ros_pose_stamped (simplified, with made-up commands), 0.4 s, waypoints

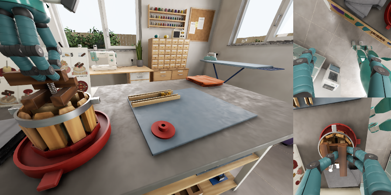R 464 -53 1031, 1 0 -100, -90 43 0, 14, tips 0 -15 145, 12 16 147, -12 16 147. L 276 391 1180, 0 0 -100, 0 -100 0, 126, tips 0 75 145, 12 -74 147, -12 -74 147. Base. Head -42 26. Camera 176 -62 1072, 67 -61 -44, -67 -74 0
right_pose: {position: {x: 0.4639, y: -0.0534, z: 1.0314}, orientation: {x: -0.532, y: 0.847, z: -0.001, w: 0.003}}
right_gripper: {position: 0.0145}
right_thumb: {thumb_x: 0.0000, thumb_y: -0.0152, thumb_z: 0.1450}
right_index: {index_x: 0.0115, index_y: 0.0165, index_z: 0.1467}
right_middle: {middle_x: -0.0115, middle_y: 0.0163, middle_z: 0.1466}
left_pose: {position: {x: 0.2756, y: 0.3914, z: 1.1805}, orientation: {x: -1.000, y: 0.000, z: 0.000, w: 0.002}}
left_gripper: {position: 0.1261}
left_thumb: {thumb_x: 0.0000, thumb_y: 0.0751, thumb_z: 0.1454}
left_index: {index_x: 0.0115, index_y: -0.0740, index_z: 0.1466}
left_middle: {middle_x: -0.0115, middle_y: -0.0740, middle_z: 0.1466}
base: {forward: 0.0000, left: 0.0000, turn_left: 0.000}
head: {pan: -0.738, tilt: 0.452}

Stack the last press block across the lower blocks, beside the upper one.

right_pose: {position: {x: 0.4632, y: -0.0537, z: 1.0260}, orientation: {x: -0.532, y: 0.847, z: 0.000, w: 0.005}}
right_gripper: {position: 0.0000}
right_thumb: {thumb_x: 0.0000, thumb_y: 0.0001, thumb_z: 0.1379}
right_index: {index_x: 0.0115, index_y: 0.0034, index_z: 0.1419}
right_middle: {middle_x: -0.0115, middle_y: 0.0039, middle_z: 0.1418}
left_pose: {position: {x: 0.2753, y: 0.3916, z: 1.1808}, orientation: {x: -1.000, y: 0.000, z: -0.001, w: 0.002}}
base: {forward: 0.0000, left: 0.0001, turn_left: 0.000}
head: {pan: -0.737, tilt: 0.452}
